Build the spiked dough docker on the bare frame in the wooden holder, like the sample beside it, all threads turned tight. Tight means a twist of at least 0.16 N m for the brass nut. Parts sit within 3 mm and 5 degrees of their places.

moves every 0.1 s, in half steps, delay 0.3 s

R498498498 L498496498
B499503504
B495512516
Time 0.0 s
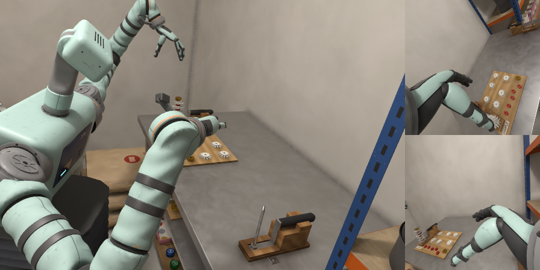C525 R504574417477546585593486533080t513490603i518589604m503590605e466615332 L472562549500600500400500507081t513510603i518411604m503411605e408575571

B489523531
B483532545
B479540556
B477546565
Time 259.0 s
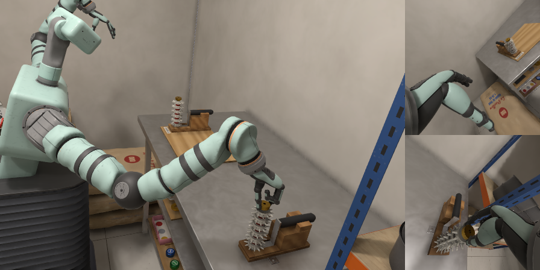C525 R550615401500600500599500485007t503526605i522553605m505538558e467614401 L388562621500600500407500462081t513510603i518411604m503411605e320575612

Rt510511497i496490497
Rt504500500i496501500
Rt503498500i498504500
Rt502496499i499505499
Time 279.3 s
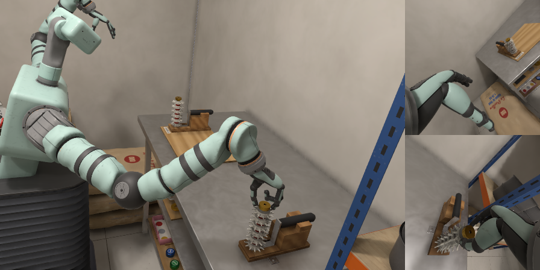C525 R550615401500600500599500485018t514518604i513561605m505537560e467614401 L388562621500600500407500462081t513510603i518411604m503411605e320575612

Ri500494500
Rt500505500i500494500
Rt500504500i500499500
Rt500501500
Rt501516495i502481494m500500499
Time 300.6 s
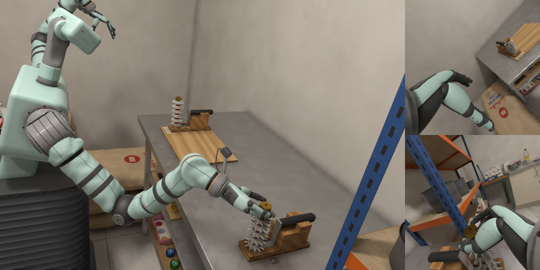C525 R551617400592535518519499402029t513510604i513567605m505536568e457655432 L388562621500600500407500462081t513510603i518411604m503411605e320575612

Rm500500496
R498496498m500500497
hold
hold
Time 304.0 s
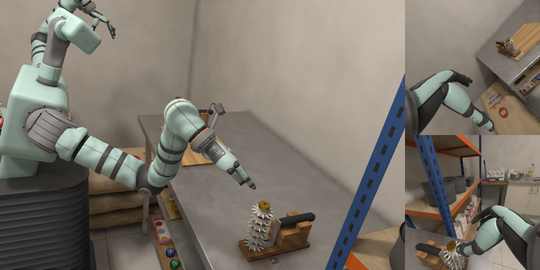C525 R534594396571567520527500404036t513506604i513573605m505536563e474631437 L388562621500600500407500462081t513510603i518411604m503411605e320575612

hold
hold
hold
hold
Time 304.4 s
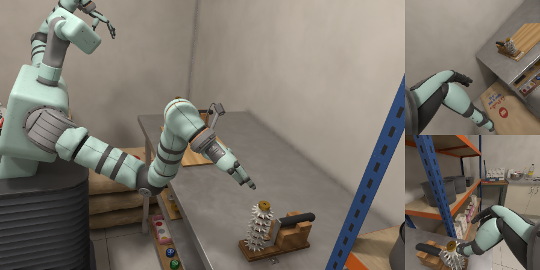C525 R534594396571567520527500404036t513506604i513573605m505536563e474631437 L388562621500600500407500462081t513510603i518411604m503411605e320575612

done
